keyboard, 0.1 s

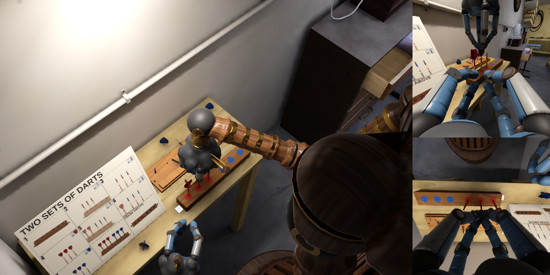R 16 1263 681, -1 100 -2, -100 -1 -2, 4, tips 0 -12 178, 11 0 179, 0 11 178, -12 -1 179. L -16 1321 504, 18 2 98, 70 -71 -11, 23, tips 0 21 179, 22 0 179, 0 -22 179, -21 0 179. Base. Camera 1431, 3 84 54, 100 -3 0

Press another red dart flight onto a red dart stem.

R> f2 x4
